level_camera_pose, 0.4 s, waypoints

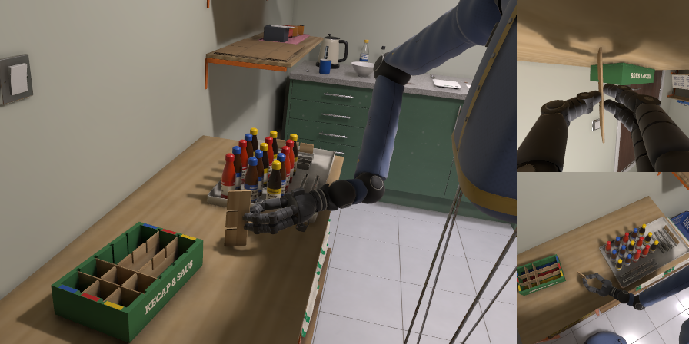R 20 580 1050, -93 18 -32, 33 -1 -94, 2, tips 0 -14 177, 15 9 178, -15 12 178. Base. Camera 663, 3 39 92, 100 -7 0
R505645512407518468533499406002t500500500i500500500m500500500 B500500500

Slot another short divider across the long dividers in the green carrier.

R504638512408523469531496405000t500530485i500480489m500476490
